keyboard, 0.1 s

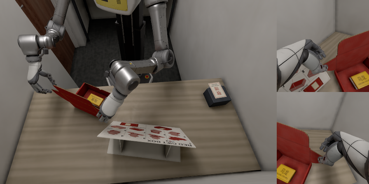R -475 662 396, 35 93 -14, -41 2 -91, 27, tips 15 29 134, 25 72 135, 6 73 135, -11 73 131. L -171 659 261, -34 92 18, 41 -2 91, 29, tips 15 -29 134, 25 -74 135, 7 -74 135, -11 -74 131. Base. Camera 899, -1 88 48, 100 1 0

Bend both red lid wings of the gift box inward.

L> x3 thumb 0 -3 -1 index -1 3 -1 middle 0 1 0
